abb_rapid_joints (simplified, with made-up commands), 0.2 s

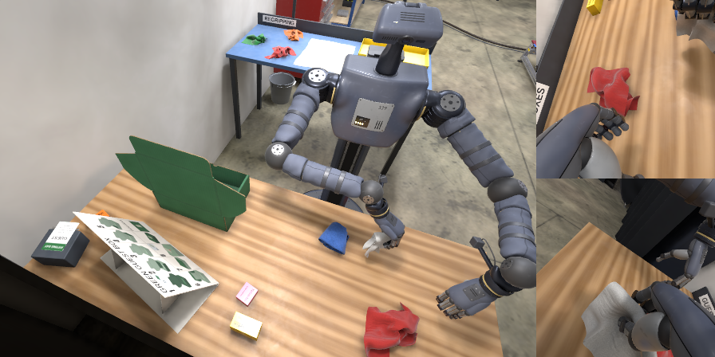R joints 73 12 -86 95 68 -54 8, 456 138 138, 1 2 -100, 24 97 2, 0, tips 19 54 119, 21 69 125, 3 54 125, -13 58 122, -28 60 109. L joints 59 45 -50 69 75 -85 -40, 594 352 124, -20 28 -94, -54 77 34, 64, tips 15 -7 124, 21 -86 125, 4 -86 125, -13 -86 122, -27 -89 109. Torso joints 724. Base. Camera 1003 -134 962, -62 -18 -76, -30 95 2
T_ROB_R: MoveAbsJ [72.7,12.2,-86.3,95.3,67.9,-53.7,7.7], v10, fine, tool0;
T_ROB_R: g_MoveTo 0.0;
T_ROB_R: Set_thumb [19.2,54.4,118.9];
T_ROB_R: Set_index [21.1,69.0,124.8];
T_ROB_R: Set_middle [3.1,54.3,125.2];
T_ROB_R: Set_ring [-12.6,58.3,121.5];
T_ROB_R: Set_little [-27.9,60.4,109.3];
T_ROB_L: MoveAbsJ [59.3,45.2,-49.9,69.4,75.1,-84.6,-40.2], v10, fine, tool0;
T_ROB_L: g_MoveTo 64.3;
T_ROB_L: Set_thumb [14.7,-6.9,124.0];
T_ROB_L: Set_index [20.7,-86.2,125.3];
T_ROB_L: Set_middle [3.9,-86.1,125.1];
T_ROB_L: Set_ring [-12.8,-86.3,121.8];
T_ROB_L: Set_little [-27.3,-88.7,109.4];
Set_torso [723.8];
Set_base [0.0,0.0,0.0];

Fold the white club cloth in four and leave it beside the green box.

T_ROB_R: MoveAbsJ [73.1,18.2,-86.2,101.1,64.3,-54.0,15.0], v200, fine, tool0;
T_ROB_R: Set_thumb [19.7,73.2,107.0];
T_ROB_R: Set_index [20.5,52.9,119.9];
T_ROB_R: Set_middle [4.8,44.8,120.1];
T_ROB_R: Set_ring [-12.6,59.0,121.6];
T_ROB_R: Set_little [-27.8,60.8,109.3];
T_ROB_L: MoveAbsJ [59.3,45.2,-49.9,69.4,75.1,-84.7,-40.2], v10, fine, tool0;
T_ROB_L: g_MoveTo 64.0;
T_ROB_L: Set_thumb [14.5,-6.9,124.1];
T_ROB_L: Set_index [20.7,-86.4,125.3];
T_ROB_L: Set_middle [3.8,-85.9,125.6];
T_ROB_L: Set_ring [-12.8,-86.5,121.8];
T_ROB_L: Set_little [-27.2,-88.7,109.5];
